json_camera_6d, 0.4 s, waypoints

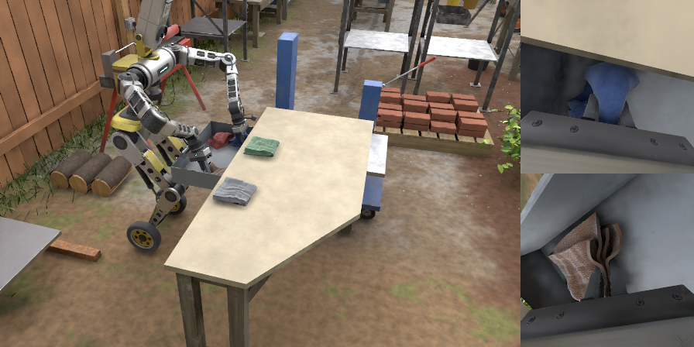R -258 -6 2039, 34 88 33, -79 7 61, 11. L -81 -166 2279, 25 84 48, -28 54 -79, 19. Base. Camera 1803, 1 -83 -56
{"right": {"position": [-0.258, -0.006, 2.039], "rotation": [-0.519, 0.470, -0.714, -0.786, 0.066, 0.615], "gripper": 0.011}, "left": {"position": [-0.081, -0.166, 2.279], "rotation": [0.925, -0.066, -0.375, -0.285, 0.536, -0.795], "gripper": 0.019}, "base": [0.000, 0.000, 0.000]}

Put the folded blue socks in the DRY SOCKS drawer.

{"right": {"position": [-0.237, 0.001, 2.035], "rotation": [-0.520, 0.474, -0.711, -0.829, -0.080, 0.553], "gripper": 0.008}, "left": {"position": [-0.075, -0.159, 2.281], "rotation": [0.924, -0.066, -0.376, -0.285, 0.536, -0.795], "gripper": 0.018}, "base": [0.000, 0.000, 0.000]}
